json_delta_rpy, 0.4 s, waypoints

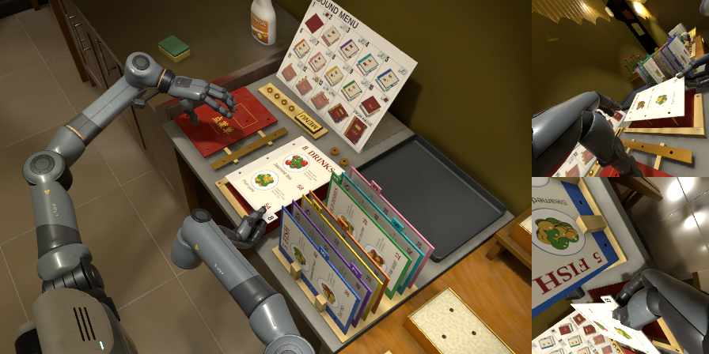R 522 230 74, 91 38 14, 21 -16 -96, 0, tips 17 41 123, 24 54 124, 6 54 124, -13 52 121. L 535 530 145, 37 -32 -87, -65 58 -49, 96, tips 17 13 122, 29 -106 123, 6 -107 125, -18 -107 121. Base. Camera 222 -327 1042, 30 53 -79, 87 -49 -1

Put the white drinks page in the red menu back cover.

{"right": {"position": {"x": -0.5, "y": 0.4, "z": -6.2}, "rotation": {"roll": 0.4, "pitch": -0.7, "yaw": -0.3}, "thumb": {"thumb_x": 7.4, "thumb_y": 37.1, "thumb_z": -22.1}, "index": {"index_x": -2.0, "index_y": -22.4, "index_z": -11.7}, "middle": {"middle_x": 0.0, "middle_y": -8.9, "middle_z": -4.1}, "ring": {"ring_x": 0.0, "ring_y": -3.2, "ring_z": -1.3}}, "left": {"position": {"x": -0.5, "y": 0.0, "z": 0.6}, "rotation": {"roll": -0.6, "pitch": -0.3, "yaw": -0.3}, "thumb": {"thumb_x": -0.1, "thumb_y": 0.0, "thumb_z": 0.0}}, "base": {"forward": 0.1, "left": 0.0, "turn_left": 0.0}}
